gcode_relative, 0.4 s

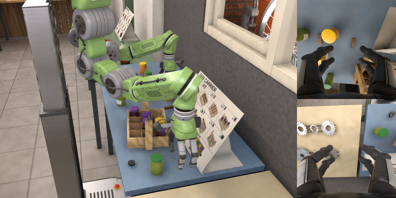R 296 -569 240, 0 0 -100, 0 100 0, 66, tips 18 -41 147, 18 41 147, -18 41 147, -18 -41 147. L 469 141 135, -1 -1 -100, 12 -99 1, 65, tips 18 41 147, 18 -41 146, -18 -41 146, -18 41 146. Base. Camera 31 -1246 841, 20 85 -48, 97 -23 -1

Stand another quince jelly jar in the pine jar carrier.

T2 G91 G1 X23.7 Y52.3 Z-20.2 A0.3 B0.0 C2.6 S65.9
